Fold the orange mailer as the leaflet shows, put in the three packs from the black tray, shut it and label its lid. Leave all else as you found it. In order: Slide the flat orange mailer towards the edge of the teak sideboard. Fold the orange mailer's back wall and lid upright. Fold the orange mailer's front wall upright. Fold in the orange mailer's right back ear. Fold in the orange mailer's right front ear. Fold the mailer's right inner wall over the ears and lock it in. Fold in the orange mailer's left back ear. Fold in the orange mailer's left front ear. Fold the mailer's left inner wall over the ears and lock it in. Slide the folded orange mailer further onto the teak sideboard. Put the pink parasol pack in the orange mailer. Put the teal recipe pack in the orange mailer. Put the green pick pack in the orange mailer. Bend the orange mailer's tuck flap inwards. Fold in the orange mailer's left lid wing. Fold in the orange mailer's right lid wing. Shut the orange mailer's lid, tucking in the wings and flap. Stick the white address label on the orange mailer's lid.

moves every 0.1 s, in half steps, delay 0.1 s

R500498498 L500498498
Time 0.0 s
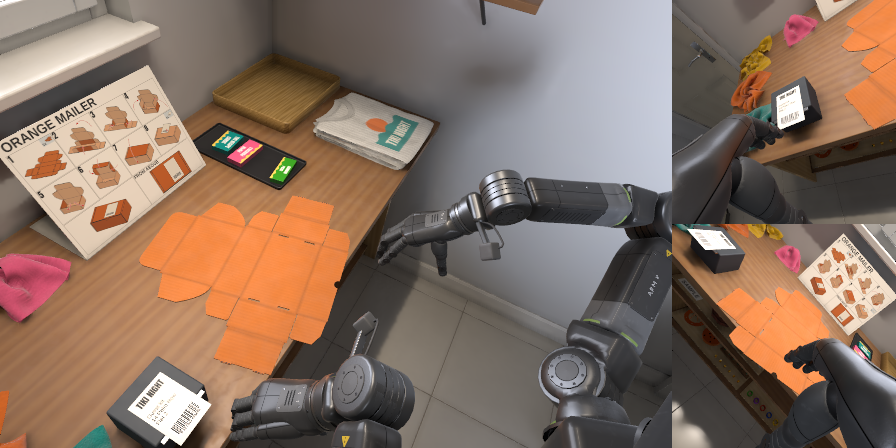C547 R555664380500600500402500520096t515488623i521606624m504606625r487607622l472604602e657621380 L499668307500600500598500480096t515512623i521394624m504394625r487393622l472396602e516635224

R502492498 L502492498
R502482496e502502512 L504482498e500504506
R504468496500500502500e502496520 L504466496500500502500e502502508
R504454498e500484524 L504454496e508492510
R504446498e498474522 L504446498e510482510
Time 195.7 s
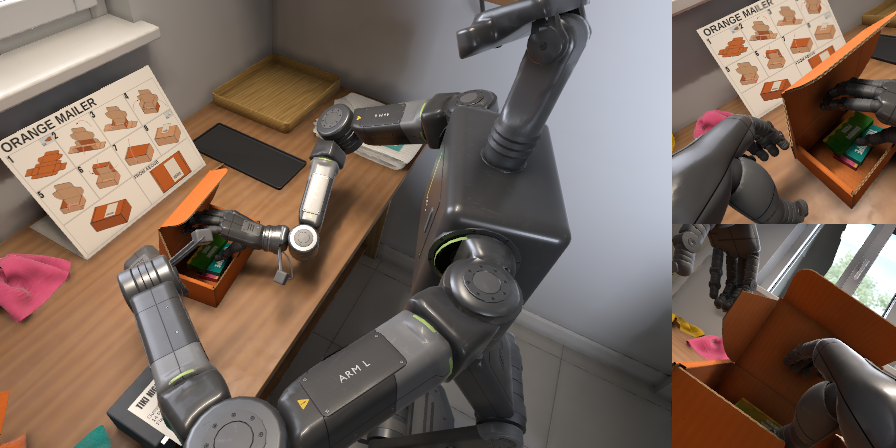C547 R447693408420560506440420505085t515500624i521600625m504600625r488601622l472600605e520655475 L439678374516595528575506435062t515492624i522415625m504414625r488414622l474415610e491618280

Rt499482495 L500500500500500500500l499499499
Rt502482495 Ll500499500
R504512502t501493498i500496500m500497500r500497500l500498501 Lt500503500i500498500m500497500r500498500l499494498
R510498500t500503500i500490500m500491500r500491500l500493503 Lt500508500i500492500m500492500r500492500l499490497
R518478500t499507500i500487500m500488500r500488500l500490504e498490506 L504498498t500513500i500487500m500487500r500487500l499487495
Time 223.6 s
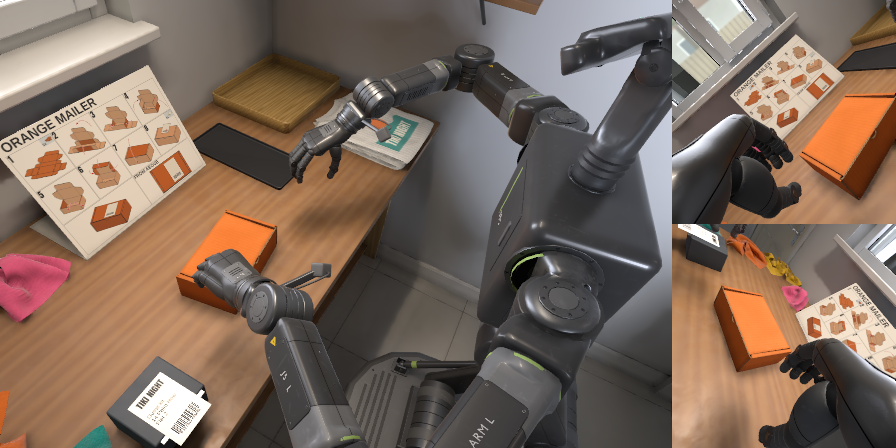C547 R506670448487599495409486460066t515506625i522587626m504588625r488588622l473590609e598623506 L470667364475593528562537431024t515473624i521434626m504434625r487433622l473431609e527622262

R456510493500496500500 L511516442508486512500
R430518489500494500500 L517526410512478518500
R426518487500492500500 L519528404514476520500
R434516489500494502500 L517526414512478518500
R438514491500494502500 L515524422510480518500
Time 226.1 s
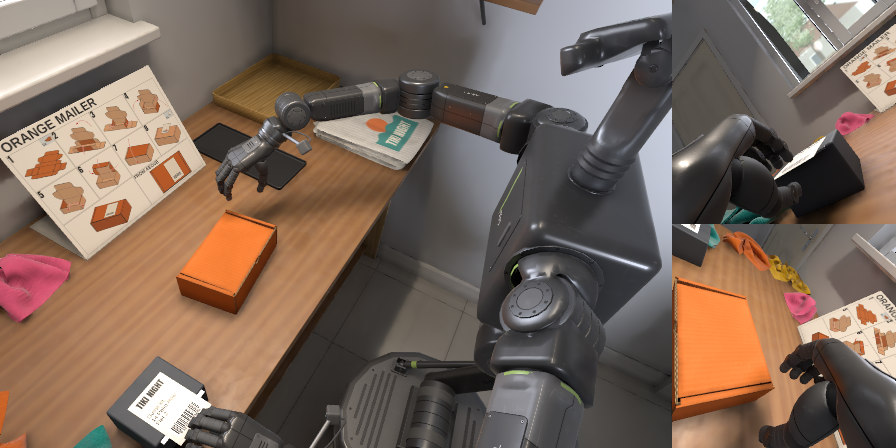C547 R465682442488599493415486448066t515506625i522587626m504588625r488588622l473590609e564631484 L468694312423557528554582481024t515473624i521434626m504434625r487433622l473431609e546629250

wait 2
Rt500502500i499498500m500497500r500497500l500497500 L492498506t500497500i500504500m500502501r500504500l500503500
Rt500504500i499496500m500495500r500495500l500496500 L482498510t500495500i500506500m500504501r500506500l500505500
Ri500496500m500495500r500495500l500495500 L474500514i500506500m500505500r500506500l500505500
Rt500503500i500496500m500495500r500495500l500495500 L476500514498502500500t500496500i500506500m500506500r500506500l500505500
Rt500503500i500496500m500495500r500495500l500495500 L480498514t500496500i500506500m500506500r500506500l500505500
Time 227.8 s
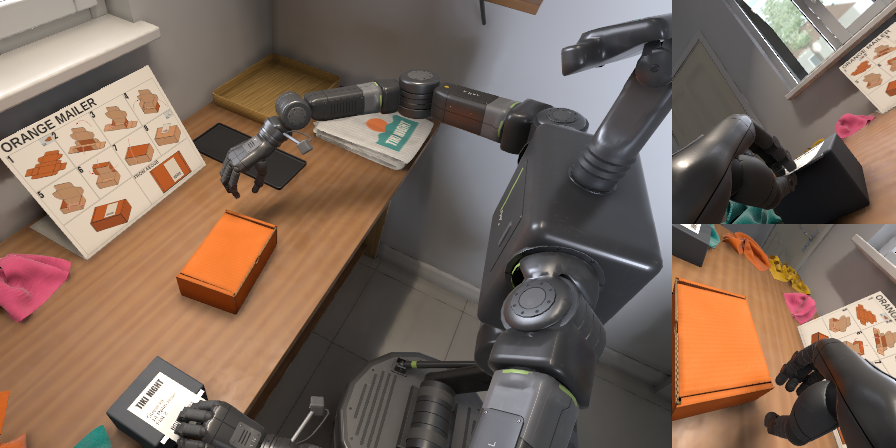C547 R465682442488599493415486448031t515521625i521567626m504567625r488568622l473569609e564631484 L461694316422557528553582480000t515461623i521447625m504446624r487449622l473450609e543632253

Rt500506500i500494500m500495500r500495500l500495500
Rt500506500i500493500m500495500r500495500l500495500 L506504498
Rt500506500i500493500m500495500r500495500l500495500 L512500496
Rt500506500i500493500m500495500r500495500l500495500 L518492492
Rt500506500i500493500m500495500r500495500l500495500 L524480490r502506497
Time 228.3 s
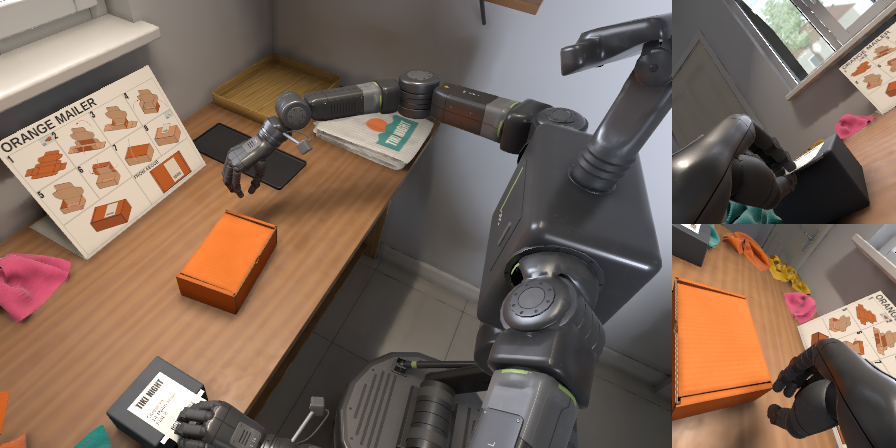C547 R465682443488599493415486449014t515530625i521558626m504560625r488560622l473562609e564631484 L461694316422556528553583480000t515461623i520448626m504446625r487449622l473451609e543632252

Rt500506499m500494499r500495500l500495500 L530466486
Rt500506500m500494500r500495500l500495500 L530456488
Rt500506500r500496500 L520448492
Rt500505500 L516442494t501490497i500511496r499499501
Rt500505498i500499499m500499499 L514436494
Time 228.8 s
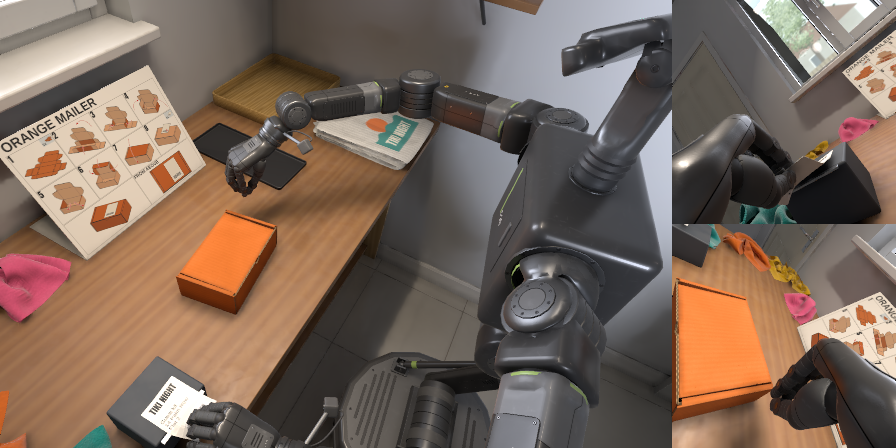C547 R465681442488599493416486448000t515538625i521549625m504551625r488552622l472554609e564631484 L466687313423557528554582480000t516458622i520448626m504448624r488454620l473451609e548625248

L516432494
L516432508t500489496m501504499r500501500
Rt501506498m500499500 L516434526502498500500
L513450558
L507474588500496500500
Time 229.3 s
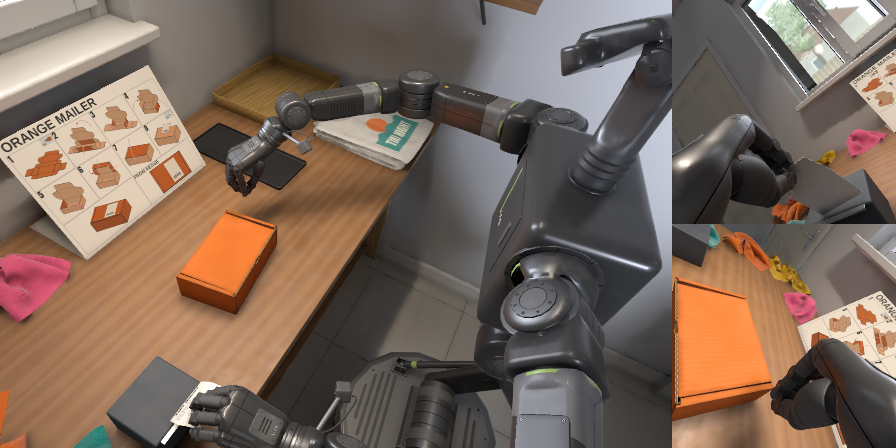C547 R465682442488599493415486448000t514539624i521548625m504550625r488551622l472553609e564631484 L470671313423558528554582480000t516459623i521449626m504448625r488453621l473451609e556615245

L501490606498494500500
L499496610498494498500
L499496608500494498500
L501496608500494498500e423570559
Rt501505499 L501496608500494500500e421568571
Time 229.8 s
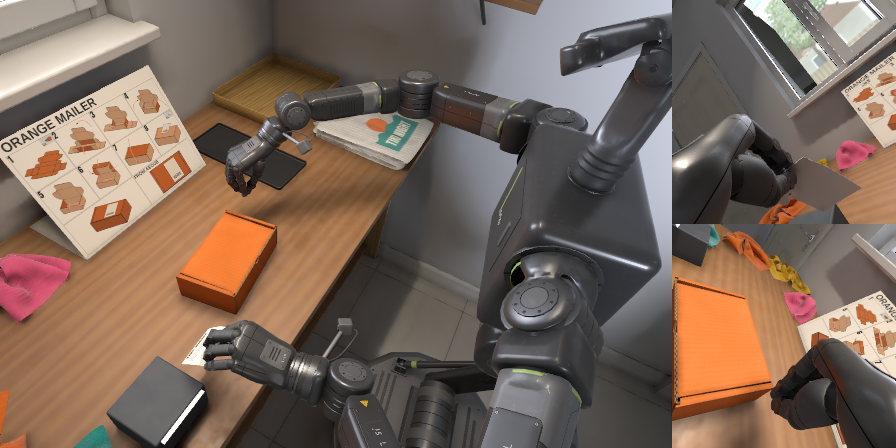C547 R465682443488599493415486448000t514539624i521548625m504549625r488551622l472553609e564631484 L470667338423559524556581483000t516459623i521449626m505448625r488453621l473451609e542629252

Rt501505498 L501494608498494500500e423566581
Ri500501500 L501496606498494498500e429564589
L501496608e435560599
L501494608500496500500e443554605
Ri501501500 L501496604500494500500e449546609
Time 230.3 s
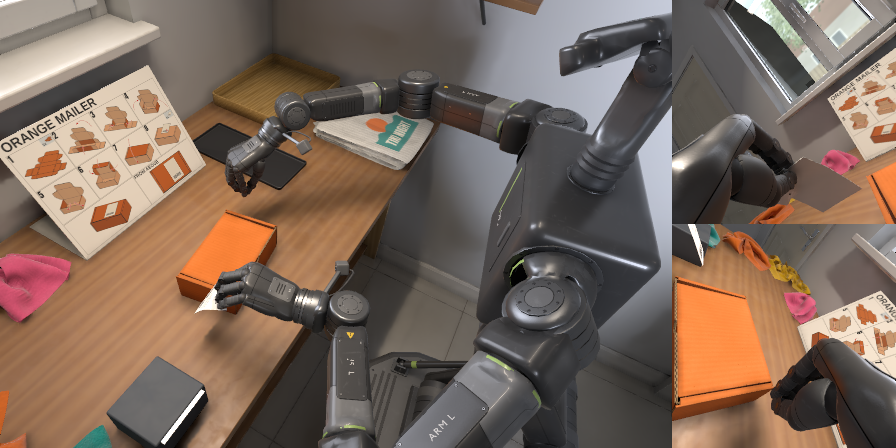C547 R465682442488599493415486448000t514539624i521548625m504549625r488551622l472553609e564631484 L470666362422560520558580485000t516459623i521449626m505448625r488453621l473451609e524645273

L501496604500494498500e457540613
Rt500505499 L503498606500494498500e463534616
L501494606500494500500
L501496604500494500500
L501496604500496498500e487516616
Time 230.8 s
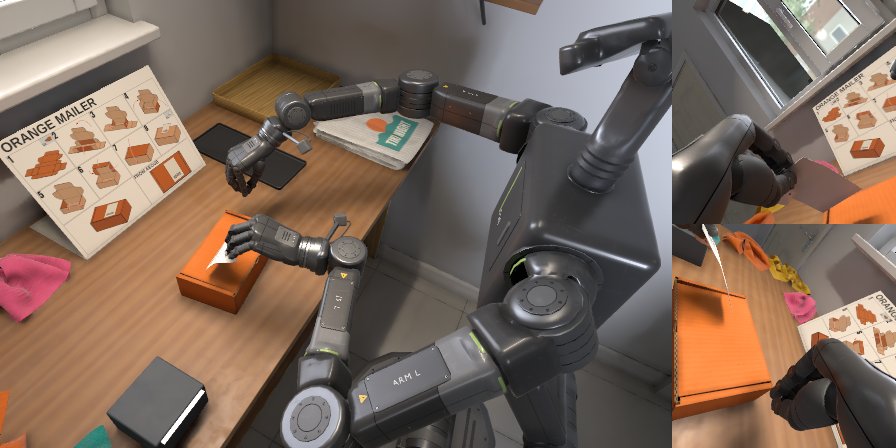C547 R465682443488599493415486448000t514539624i522548625m504549625r488551622l472553609e564631484 L469666392422561515560579488000t516459623i521449626m505448625r488453621l473451609e513655302

Rt501504498i500502500 L501496604500496498500e493508614
L501494576e497502584
L502496534500498500500
L502498502
hold
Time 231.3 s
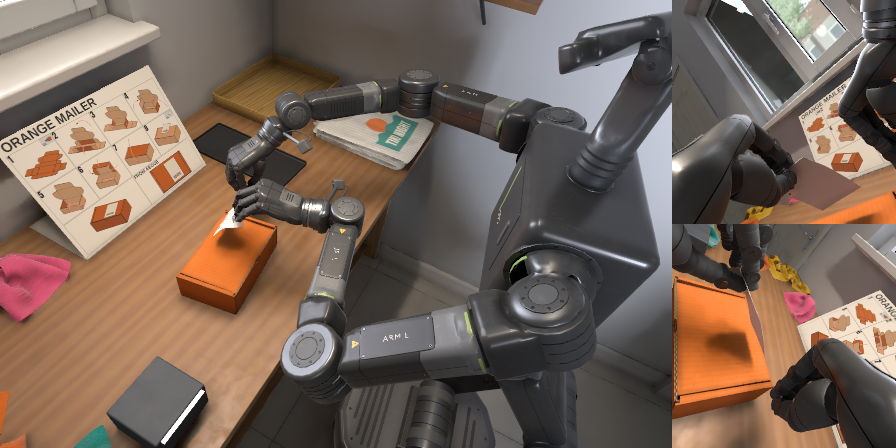C547 R465682443488599492415486449000t514539624i521548625m504549625r488551622l472553609e564631484 L469665413422562512561579490000t516459623i521449626m505448625r488453621l473451609e512658325

hold
hold
hold
Rt500504499 L502498498
L502498496
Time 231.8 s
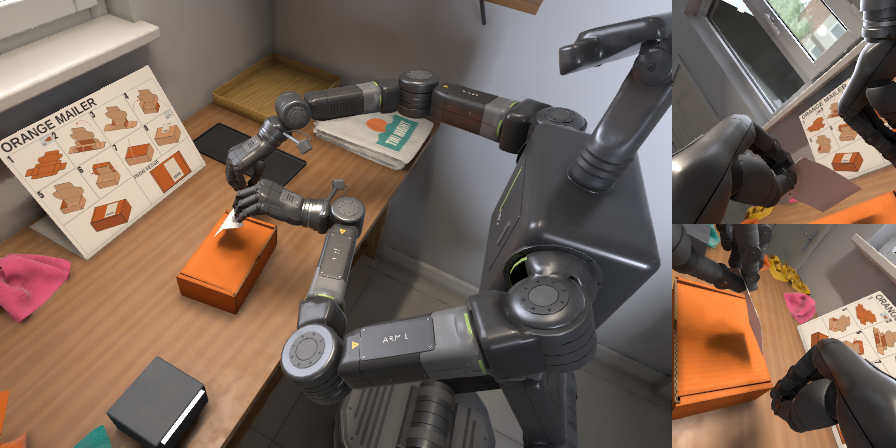C547 R465682443488599493415486448000t514539624i521548625m504549625r488551622l472553609e564631484 L469665412422562512561579490000t516459623i521449626m505448625r488453621l473451609e512658325

hold
hold
hold
L506522498500496500500
L510544498500492500500
L512556498500490500500
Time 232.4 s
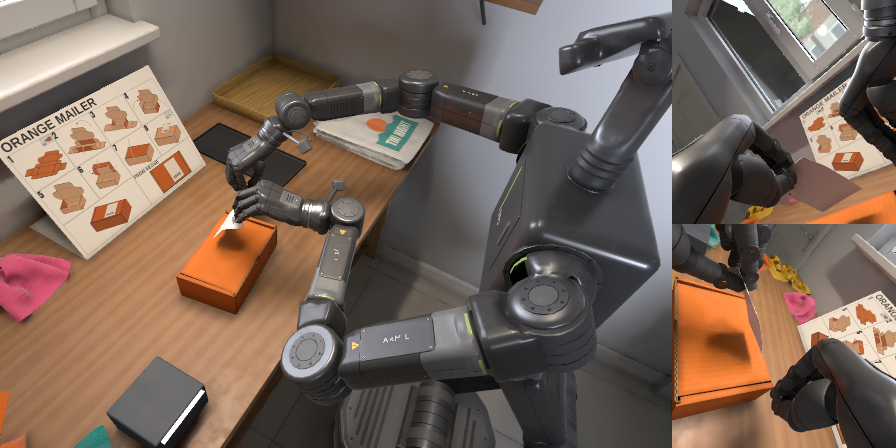C547 R465682443488599493415486448000t514539624i521548625m504549625r488551622l472553609e564631484 L469667412422562512561579491000t516459623i521449626m505448625r488453621l473451609e512659325

L512552498e516522514
L514550498500496500500i499511496m500505498r500501500e514518508
L512542496t502485494m500504498e512516502
L512538496500500502500e512518502
L512532496500500504500r500501500e512516500
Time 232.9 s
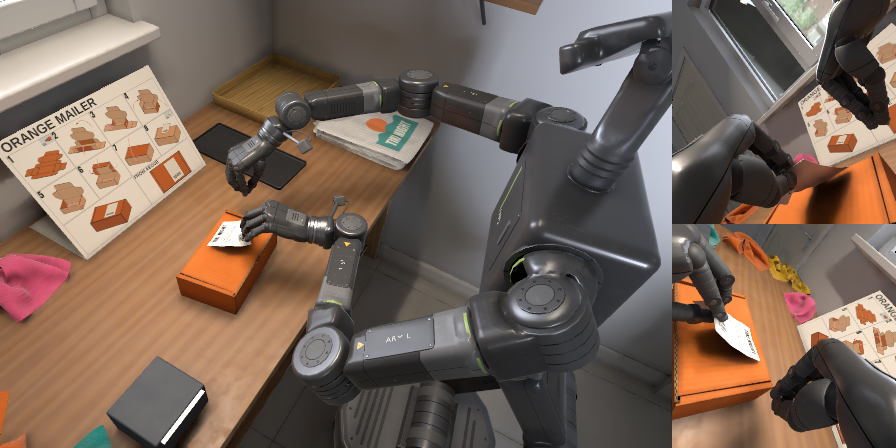C547 R465682443488599493415486448000t514539624i521548625m504549625r488551622l472553609e564631484 L472680411422562508561579494000t515460624i521451625m504448625r488454621l473451609e516665327

L514530496500500504500e512514500
L514526496502500504500e510512502
L514526496502500506500
L514528494
L506522494500500502500m500507497
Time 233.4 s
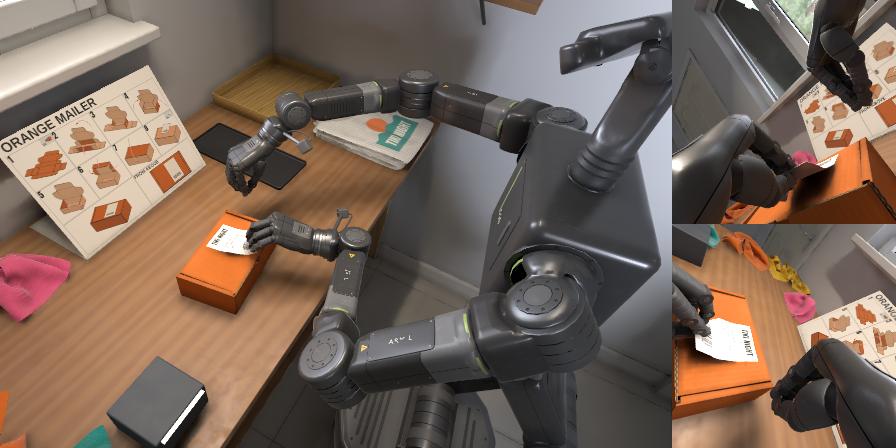C547 R465682443488599493415486448000t514539624i521548625m504549625r488551622l472553609e564631484 L475687411419559508558581495000t515460623i521451625m504447625r488455621l473451609e519668327

hold
hold
hold
Li499509496m500504498r501503498
L502498494500502500500
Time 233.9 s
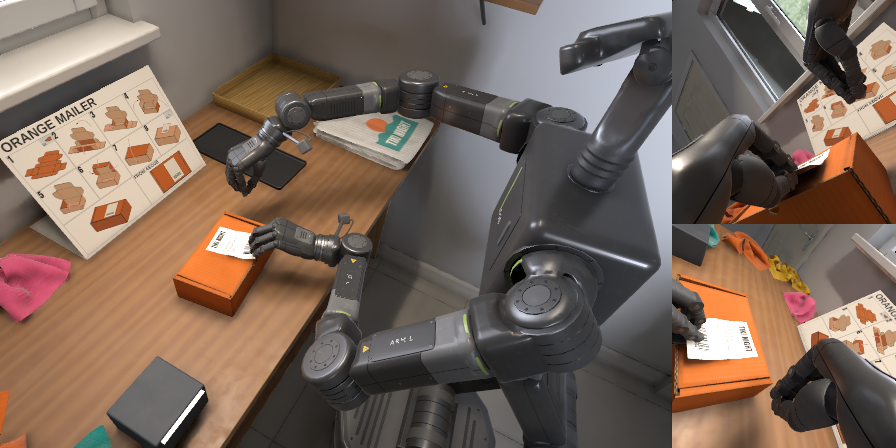C547 R465682443488599492415486449000t514539624i521548625m504549625r488551622l472553609e564631484 L476690411418557508557582494000t516461624i521451625m504448625r487453622l473451609e520670327

L498498492500504500500
L494496490500508500500
L492496490500508500500
L490498490500510500500
Rt501505499 L492498490500510500500
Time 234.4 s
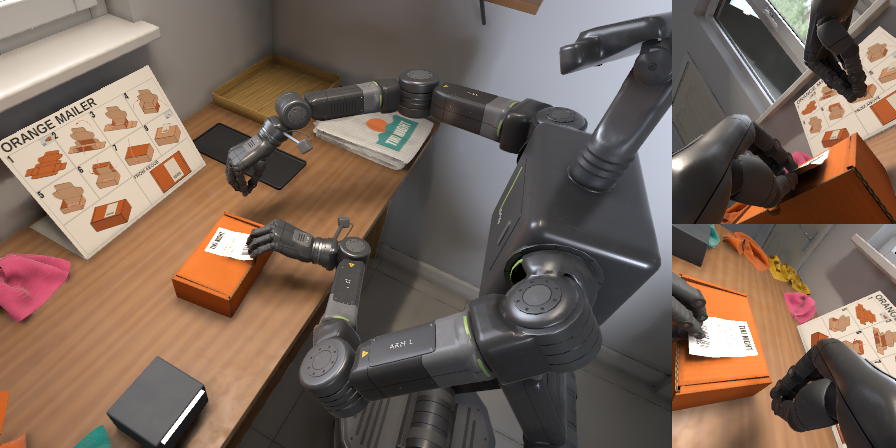C547 R465682443488599493415486448000t514539624i521548625m504549625r488551622l472553609e564631484 L475690409419557512556582491000t516461624i522450625m504448624r487453621l473451609e519668324

L494498492
L498498496502504500500
Ri500501500
L500498498
hold
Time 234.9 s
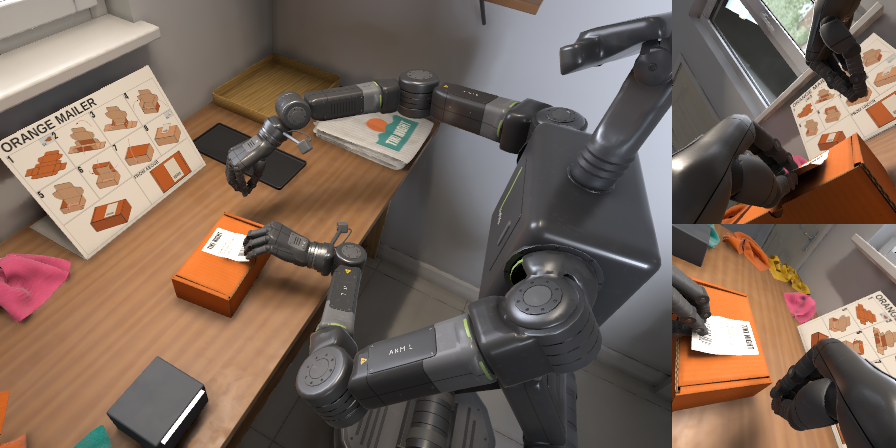C547 R465682443488599493415486448000t514539624i521549625m504549625r488551622l472553609e564631484 L474690408419557516556582489000t516461624i522450625m504449624r487453621l473451609e518667320

R498498492500498500500
R486504460500488500500
R473510424500476500500
R465512400502468500500
R465512400502468500500t500504499
